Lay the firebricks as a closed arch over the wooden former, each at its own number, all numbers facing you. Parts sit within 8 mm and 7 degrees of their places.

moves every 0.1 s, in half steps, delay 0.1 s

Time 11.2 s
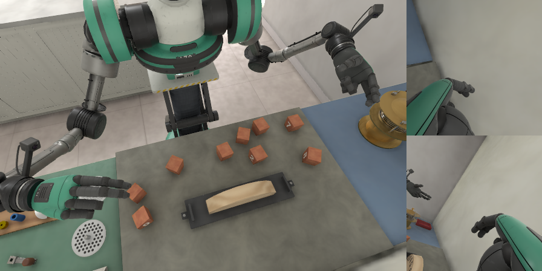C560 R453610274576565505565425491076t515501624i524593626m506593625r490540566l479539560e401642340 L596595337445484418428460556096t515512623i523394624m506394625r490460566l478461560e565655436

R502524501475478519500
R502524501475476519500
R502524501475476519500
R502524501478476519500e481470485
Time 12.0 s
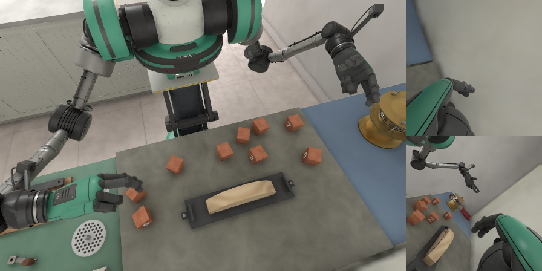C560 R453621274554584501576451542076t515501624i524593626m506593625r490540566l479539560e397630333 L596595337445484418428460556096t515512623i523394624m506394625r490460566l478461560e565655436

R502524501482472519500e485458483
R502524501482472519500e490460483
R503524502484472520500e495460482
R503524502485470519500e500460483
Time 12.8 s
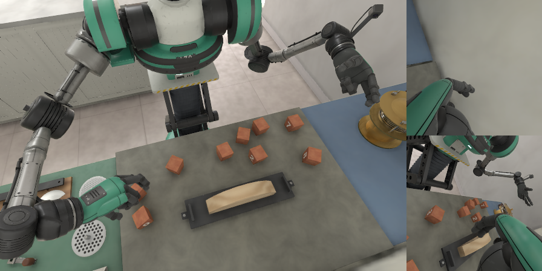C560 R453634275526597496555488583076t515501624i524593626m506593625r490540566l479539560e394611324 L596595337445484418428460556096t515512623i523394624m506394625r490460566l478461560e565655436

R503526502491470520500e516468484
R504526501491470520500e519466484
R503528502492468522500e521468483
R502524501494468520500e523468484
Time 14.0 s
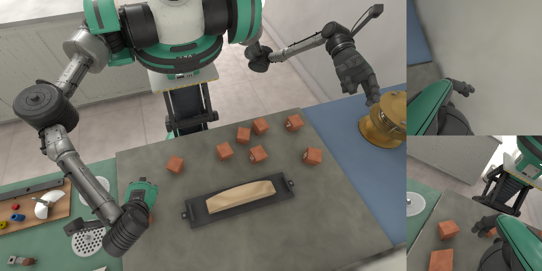C560 R453651275484598490489508599076t515501624i524593626m506593625r490540566l479539560e411593316 L596595337445484418428460556096t515512623i523394624m506394625r490460566l478461560e565655436

R503526502504470522500e554482491
R502526501504470522500e552486495
R502526501507470522500e554500496
R502528501507470522500e550512498
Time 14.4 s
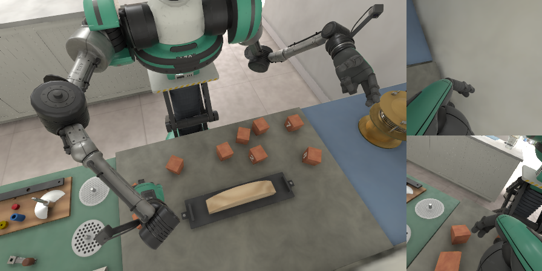C560 R453657275469594489463499593076t515501624i524593626m506593625r490540566l479539560e425590314 L596595337445484418428459556096t515512623i523394624m506394625r490460566l478461560e565655436

R502524501506476519500e540512501
R500516500505482513500e534508499
R500508500503490507500
R500500500501496503500
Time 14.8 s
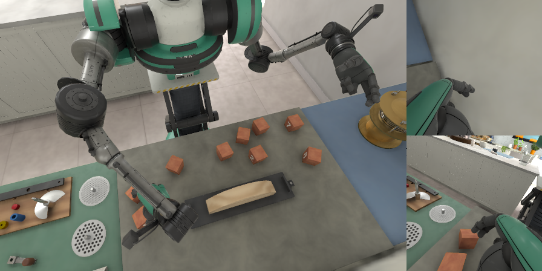C560 R453661275461591487451491586076t515501624i524593626m506593625r490540566l479539560e431591314 L596595337445484418428459556096t515512623i523394624m506394625r490460566l478461560e565655436

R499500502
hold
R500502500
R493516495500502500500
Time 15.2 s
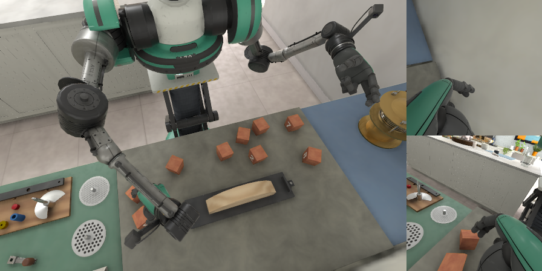C560 R452661275460591487450490586076t515501624i524593626m506593625r490540566l479539560e432592314 L596595337445484418428460556096t515512623i523394624m506394625r490460566l478461560e565655436

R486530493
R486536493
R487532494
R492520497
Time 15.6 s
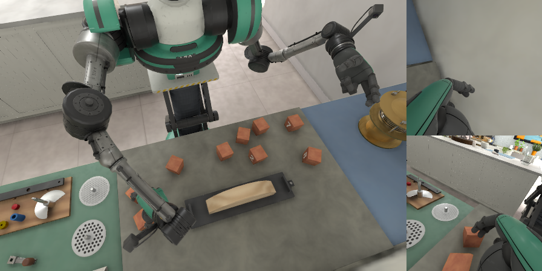C560 R450667274460591488451490586076t515501624i524593626m506593625r490540566l479539560e433595314 L596595337445484418428460556096t515512623i523394624m506394625r490460566l478461560e565655436

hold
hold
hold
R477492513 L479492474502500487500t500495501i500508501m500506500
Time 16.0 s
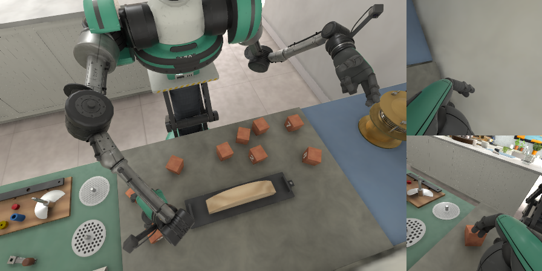C560 R449669273460591487451490586076t515501624i524593626m506593625r490540566l479539560e433597315 L596595337445484418428460556096t515512623i523394624m506394625r490460566l478461560e565655436

R451484529 L456488448505502475500t500489501m500511500
R430478542e406456503 L431492438505504467500t500492501i501507501m500512500
R417476550e400454511 L413502440506506463500t500494500i501505500m500505500
R414474555 L406510445506508463500t500498500i500501500l500500499
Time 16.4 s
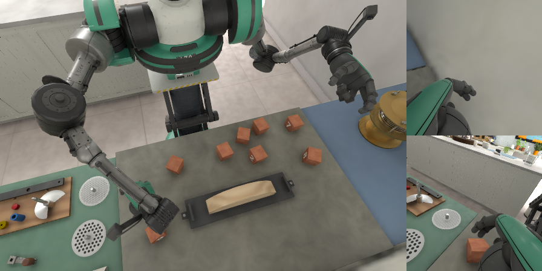C560 R438666280460591487450491586076t515501624i524593626m506593625r490540566l479539560e420591314 L585594326442497419422472557084t515503624i524403626m506405625r490460566l478461560e570652434

R413472556 L406516450506508463500t500488501i499505501m500504500r500500498l500499498
R414474555 L405522454506510463500t500498500i500502500m500502500r500500499l501500500
R416478552 L402522455505514465500t500492501i500504500m500504500l501500500
R428484545 L401526456505516465500t500504499i500500499m500499500r500500501e535480463
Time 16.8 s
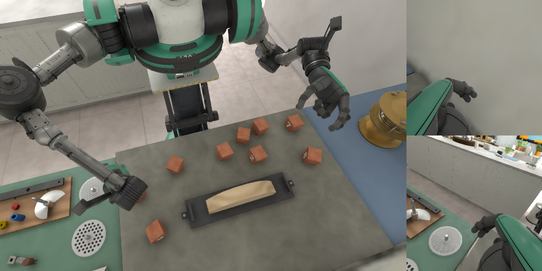C560 R419660292461591487450491586076t515501624i524593626m506593625r490540566l479539560e397584320 L564599315438518424422492562074t515496625i523408626m506408625r490460565l479461559e576649430

R446492533e449492533 L402528459505516465500e533480455
R471496517 L403530460505518467500
R492498504 L403530460505520467500
L403534460505522467500
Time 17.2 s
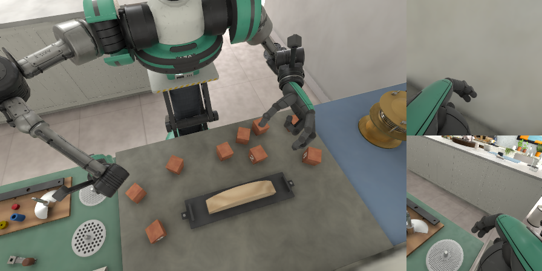C560 R410658297460591487450491586076t515501624i524593626m506593625r490540566l479539560e385582327 L543606307436537433430509571077t515499624i523407625m506407625r490460566l479461559e582646420

R500500500 L401534464504524469500
L400536465505526472500
L399538467505526472500
L399538467506528473500
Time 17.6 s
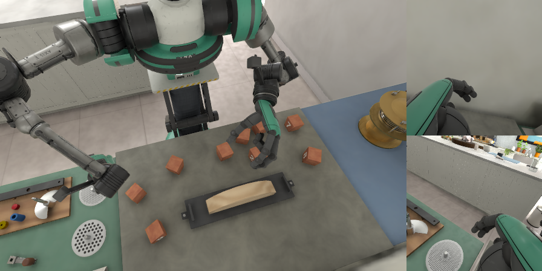C560 R410659297460591487451490586076t515501624i524593626m506593625r490540566l479539560e385582327 L521615299436554446448520583078t515499624i523407625m506407625r490460566l479461559e581645404

L399540467505530475500
L399542470506532477500
L400546473505532479500
L399546474505534482500
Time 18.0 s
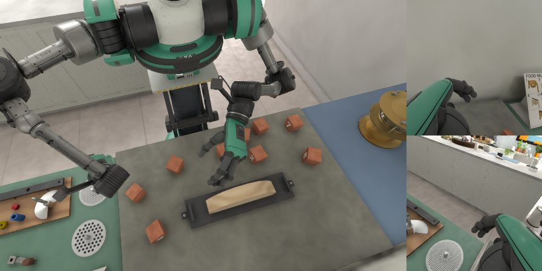C560 R410659297460591487451490586076t515501624i524593626m506593625r490540566l479539560e385582327 L500625293437568463472524593078t515499624i523407625m506407625r490460566l479461559e574644389

L400548475507534483500e461484440
L401550478507536483500
L402554481506536485500
L402556484507536490500
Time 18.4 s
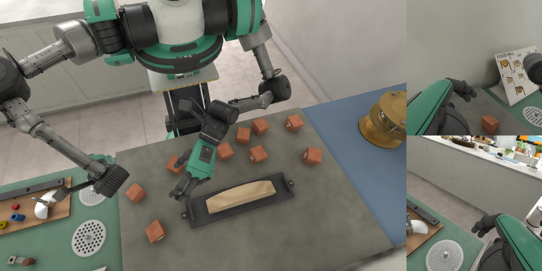C560 R410659297460591487451490586076t515501624i524593626m506593625r490540566l479539560e385582327 L479637289440578482500522598078t515499624i523407625m506407625r490460566l479461559e566641376

L404558485508536491500
L406562489507538493500
L407566494507538493500
L411572502508538496500
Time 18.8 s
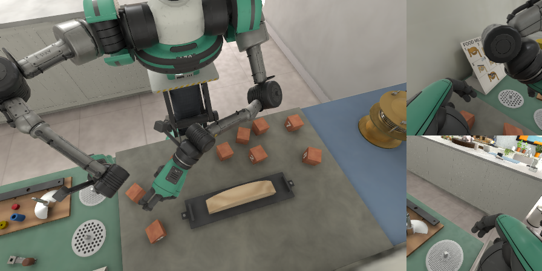C560 R410659297460591487451490586076t515501624i524593626m506593625r490540566l479539560e385582327 L458651287444583503529516595078t515499624i523407625m506407625r490460566l479461559e554638366

L418572507508536498500
L433568512509532501500e447484478
L450556516508526503500e463478480
L474532509e481486489
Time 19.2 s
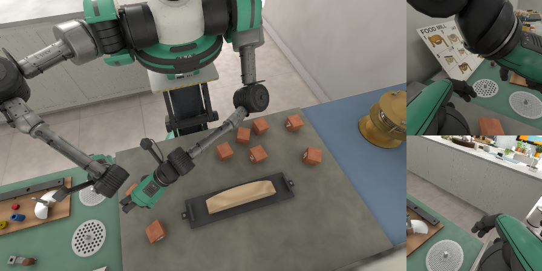C560 R410659297460591487451490586076t515501624i524593626m506593625r490540566l479539560e385582327 L443666289449583522552509585078t515499624i523407625m506407625r490460566l479461559e540635359

hold
L499498502
L499498502500500500500
L497504501t500495500i500504500m500503500
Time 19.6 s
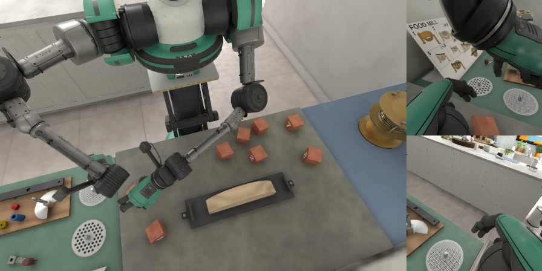C560 R410659297460591487451490586076t515501624i524593626m506593625r490540566l479539560e385582327 L441669290449583525555509583078t515499624i523407625m506407625r490460566l479461559e538633358

L489530505500502500500t500489500i500509500m500508500e495498497
L483556510t500486500i500513500m500512500e491496496
L482566512t500487500i500513500m501512500e486496495
L483562510t500489500i500512500m501512500e483494496
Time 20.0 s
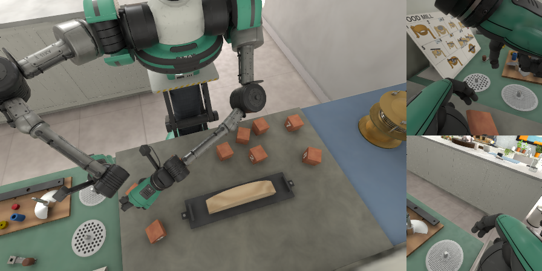C560 R410659297460591488451490586076t515501624i524593626m506593625r490540566l479539560e385582327 L438677291450583526556508583056t515488624i523418625m506417625r490460566l479461559e537632358

L490544508t500502500i500512500m500512500e488496497
L495524504500500500500t500497500i500503500m500502500e494498498
Lt501480497i499508499m499505498r500500498l500500498
L500502500t502462491i499511497m499508496r500500497
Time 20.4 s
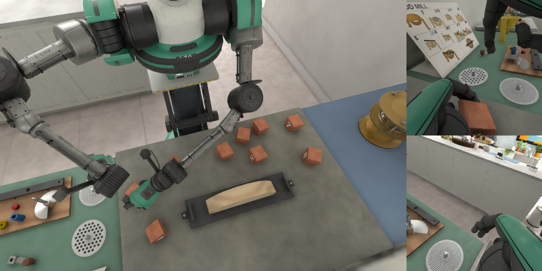C560 R410659297460591487451490586076t515501624i524593626m506593625r490540566l479539560e385582327 L436685293450582526556508583048t515488624i524426626m506425626r490460566l479461559e534631357

L500500500t503461489i498516496m499513495l501500497
Lt503462488i498521495m500518494r500500497
Li498523495r500500497l501500497
Lr500500497
L502496501r500500497l500500498
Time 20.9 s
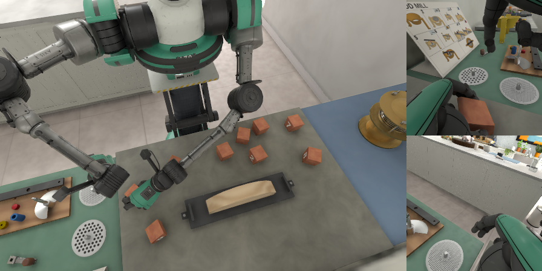C560 R410659297460591487451490586076t515501624i524593626m506593625r490540566l479539560e385582327 L436685293450582526556508583044t515482624i524423626m506423625r490460562l480461556e534632357

L504478501r500500497l500500498
L512458501500496500500
L542440502498490499500
L576436506499486497500i498521495r499499498l500499499
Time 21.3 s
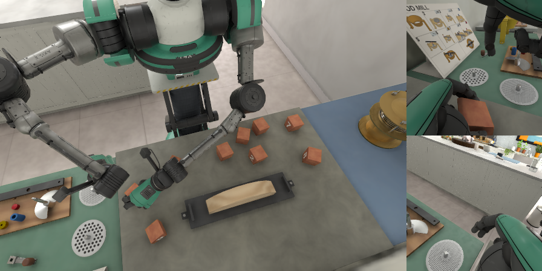C560 R409659297460591488451490586076t515501624i524593626m506593625r490540566l479539560e385582327 L438680293450583525554508584044t513483624i524424626m507423625r491460558l479461553e542629356

L598440506499482497500e605470509
L602440507499482497500e601470519
L602446507499482497500t506463488r500498499l500499499e596474527
L602452507499482497500e588478534
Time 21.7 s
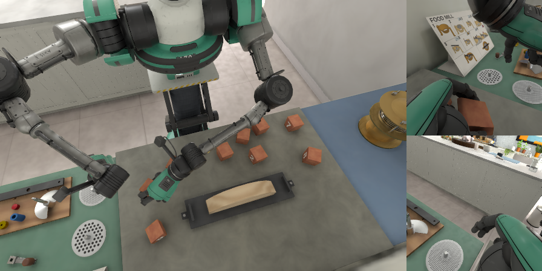C560 R410659297460591488451490586076t515501624i524593626m506593625r490540566l479539560e385582327 L456670294449584518544507590044t513483624i524424626m507423625r490459557l479460552e558625358

L604456508499482497500e582478539
L605456506499480497500e576476545
L606460508499480497500t507463488r500499499l500499500e573476550
L608462506501482498500e567474554
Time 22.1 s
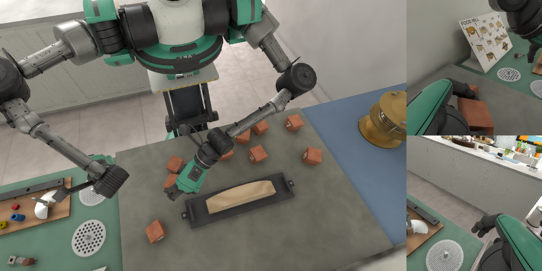C560 R410659297460591488451490586076t515501624i524593626m506593625r490540566l479539560e385582327 L478661295449585510530507595044t514483624i524424626m507423625r490458556l478459551e576620367

L608464506500482500500e562474557
L608466506498482499500e559472560
L609472507498482499500e553474563
L610472505500480500500e546472563
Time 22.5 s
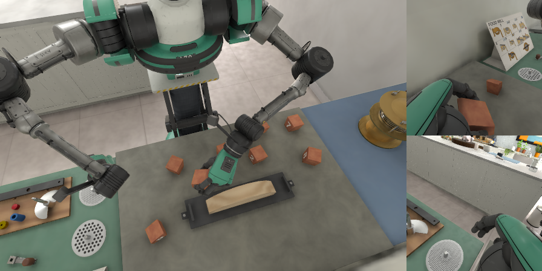C560 R410659297460591488451490586076t515501624i524593626m506593625r490540566l479539560e385582327 L501655296449586502517508598044t515483625i524424626m507424625r490457556l478458551e590615380

L609476507500480500500e541472564
L609480507500482500500e535472565
L609488507500482500500e529474564
L610492505499480502500e525476563
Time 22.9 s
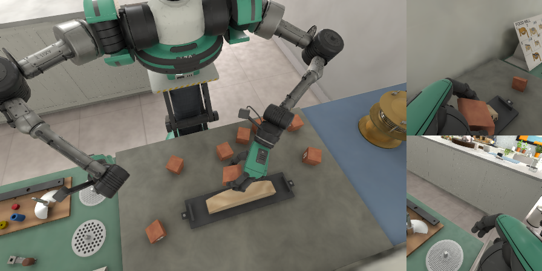C560 R410659297460591488451490586076t515501624i524593626m506593625r490540566l479539560e385582327 L525650298449586494502508600044t516483625i524424626m507424625r490457556l478458551e599609394

L609500507499480502500e520480560
L608506506499482502500e514482553
L605520506501482503500e510486546
L602534507501480503500e506492538
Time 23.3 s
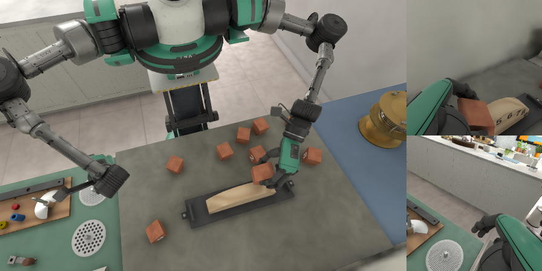C560 R410659297460591488451490586076t515501624i524593626m506593625r490540566l479539560e385582327 L548651299449585486487509599044t516483625i524424626m507424625r490457556l478458551e604605407

L590554506501480503500e502500528
L575564503498482503500e500506514
L551566503498486503500
L528554502499488502500
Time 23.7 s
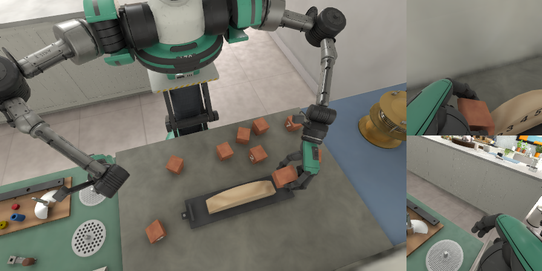C560 R410659297460591487451490586076t515501624i524593626m506593625r490540566l479539560e385582327 L568662299449583478473508596044t516483625i524424626m507424625r490457556l478458551e604605413

L512528501
hold
hold
hold
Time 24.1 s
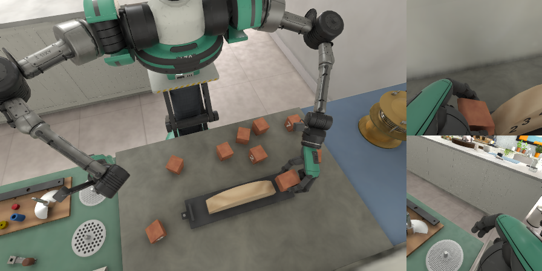C560 R410659297460591488451490586076t515501624i524593626m506593625r490540566l479539560e385582327 L572670299449582475468509594044t516483625i524424626m507424625r490457556l478458551e604607413

hold
hold
L499494502
Lm499517495
L499494502
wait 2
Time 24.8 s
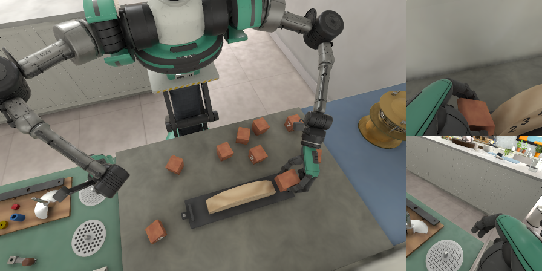C560 R410659297460591488451490586076t515501624i524593626m506593625r490540566l479539560e385582327 L572670299449582475468509594044t516483625i524424626m506424625r490457556l478458551e604607413

L492510502504498498500
L486524500506498495500
L486526500
L493520500
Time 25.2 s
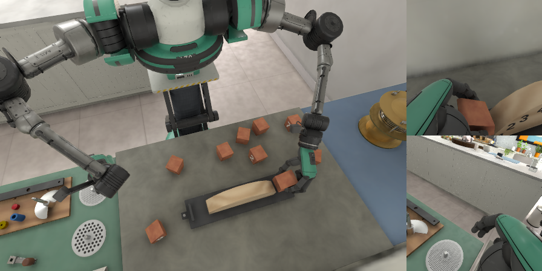C560 R410659297460591488451490586076t515501624i524593626m506593625r490540566l479539560e385582327 L570673300451584477468507594044t516483625i524424626m506424625r490457556l478458551e604608412

L499522502
L501526503
L499522502
L499516502
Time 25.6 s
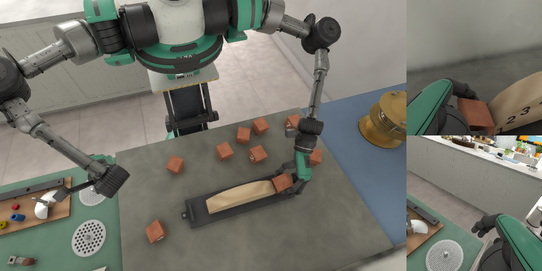C560 R410659297460591488451490586076t515501624i524593626m506593625r490540566l479539560e385582327 L570680299451584477467507594044t515483625i524424626m506424625r490457556l478458551e603611410

hold
hold
hold
L500500500t504471492i498516496m500513496
Lt501490498i499506499m500504499
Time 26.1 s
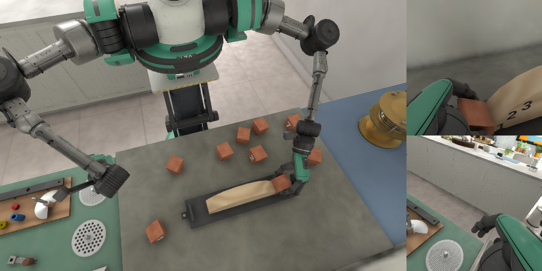C560 R410659297460591488451490586076t515501624i524593626m506593625r490540566l479539560e385582327 L570682300451584477467507594044t515483625i524424626m506424625r490457556l478458551e602612410

Lt500501500i500499500m500499500
Lt500501500
Lt500501500i500498500m500498500
Lt500501500i500498500m500498500
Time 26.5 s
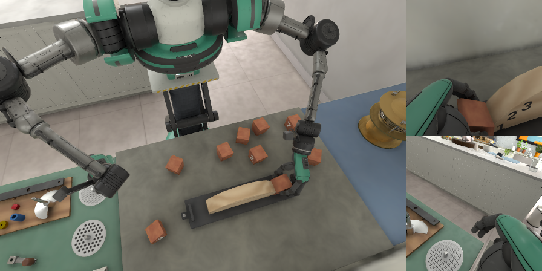C560 R410659297460591487451490586076t515501624i524593626m506593625r490540566l479539560e385582327 L570682299451584477467507594049t515486624i524423626m506423625r490457556l478458551e602612410

Lt501505500i500494500m500494500r500501501l500501501
Lt501510500i500490500m500490500r500501502l500500503
Lt500512500i500486500m500486500r500502506l500501504
Lt500509500i500490500r500501504l501503504
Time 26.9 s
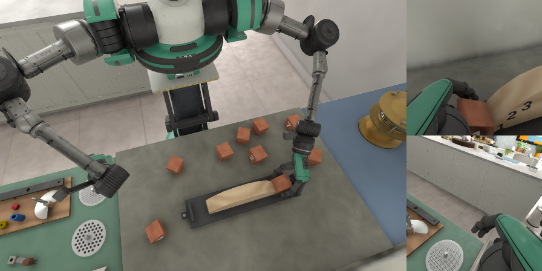C560 R410659297460591488451490586076t515501624i524593626m506593625r490540566l479539560e385582327 L570682299451584477467507594064t515493625i524414626m506414626r490458557l478459553e602612410

Li500495500m500495500l501502505
Lr500502503
L502494501r500502503
L509472504r500501503l500500502
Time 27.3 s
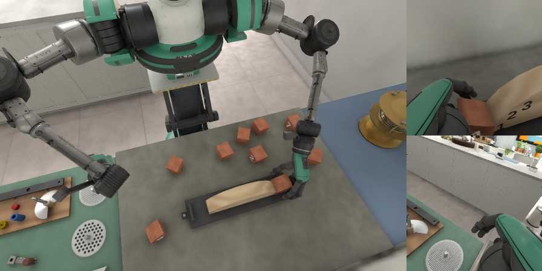C560 R410659297460591487451490586076t515501624i524593626m506593625r490540566l479539560e385582327 L570682300451584477467507594078t515500624i524407626m506407626r490460562l478461558e602612410

L517448507503498499500r500500502
L515448506513490499500
L511460502523480499500r500499501
L508468503527474496500r500499501
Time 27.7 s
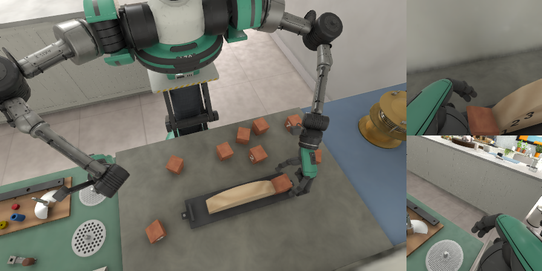C560 R410658298460591487451490586076t515501624i524593626m506593625r490540566l479539560e385582327 L573673301453586480462501593078t515500624i524407626m506407626r490461565l478461560e604608412

L505468503527474496500
L504468505528474495500
L503468507528474495500
L500468510526474494500e498490472
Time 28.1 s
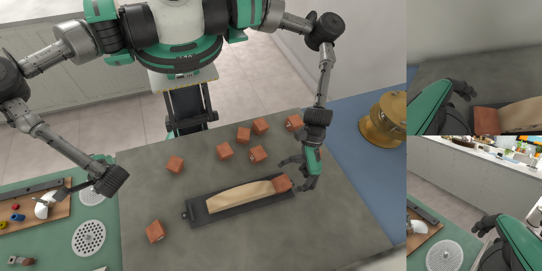C560 R410659297460591488451490586076t515501624i524593626m506593625r490540566l479539560e385582327 L574666302459590489444484581078t515500624i524407626m506407626r490460566l478461560e604606410

L498472513525474493500e498488472
L493476517525472493500
L488480521525472493500
L482484522526474491500
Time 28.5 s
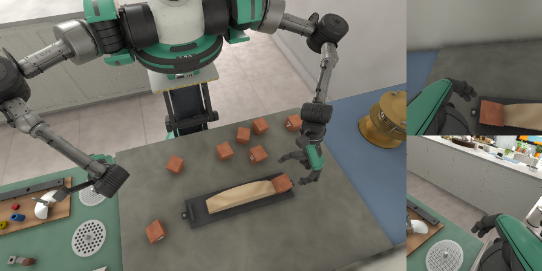C560 R410659297460591487451490586076t515501624i524593626m506593625r490540566l479539560e385582327 L573660307465594499426473561078t515500624i524407626m506407626r490460566l478461560e603604402

L480490522526474491500
L478498521524472490500
L478502521522472489500
L475506522522472489500
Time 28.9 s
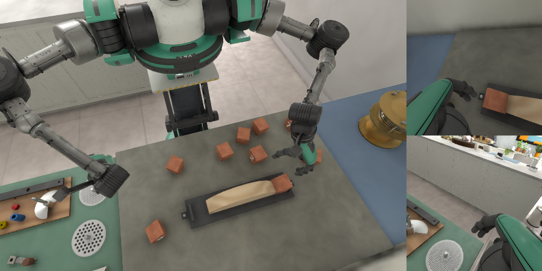C560 R410659297460591487451490586076t515501624i524593626m506593625r490540566l479539560e385582327 L570659311471595507414471542078t515500624i524407626m506407626r490460566l478461560e601605396

L475508522522472489500
L476510520523472487500
L476512517522472486500e474504450
L476512517520474485500e475492451
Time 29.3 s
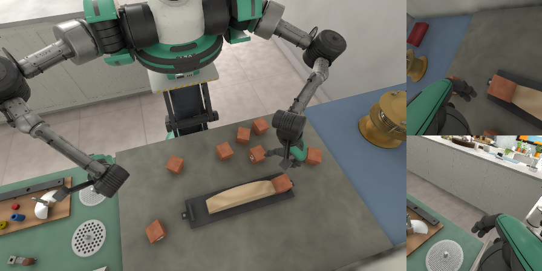C560 R410659297460591487451490586076t515501624i524593626m506593625r490540566l479539560e385582327 L565661316477596518405474518078t515500624i524407626m506407626r490460566l478461560e597607386

L478514519520474485500e476482454
L478516519520472485500e473482455
L476516517519472484500e470476452
L478518519519472484500e466468450
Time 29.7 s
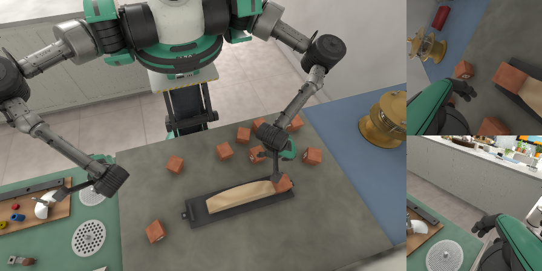C560 R410659297460591487451490586076t515501624i524593626m506593625r490540566l479539560e385582327 L560664320484595528401485494078t515500624i524407626m506407626r490460566l478461560e591604376

L479518517518472481500e462464450
L481518516516472480500e458468452
L481518516515474481500e457476456
L487516513513478485500e464484468
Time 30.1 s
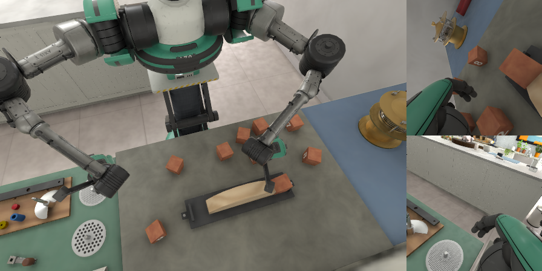C560 R410659297460591487451490586076t515501624i524593626m506593625r490540566l479539560e385582327 L556668324491593537404501472078t515500624i524407626m506407626r490460566l478461560e583597365

L492512509511484488500e469492474
L495506507505492493500e483494486
L498502503501498498500
hold
